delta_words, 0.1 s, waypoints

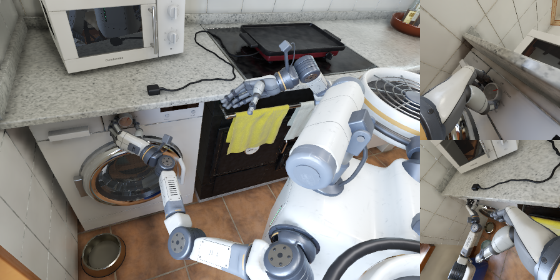R 132 450 602, -60 48 -63, -54 33 77, 96, tips 15 -12 123, 21 106 124, 4 106 125, -13 107 122, -28 104 102. L -230 611 668, -34 -1 94, 89 32 33, 42, tips 16 -20 124, 21 -77 125, 4 -76 125, -12 -69 122, -28 -71 109. Camera 1357, 8 71 70, 99 -11 0

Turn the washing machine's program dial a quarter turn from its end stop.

R right 0 tipaway 0 L left 1 down 2 away 1 tipnear 7 tipleft 19 close 15t502468490i499521495m501512497r500499500l500500500
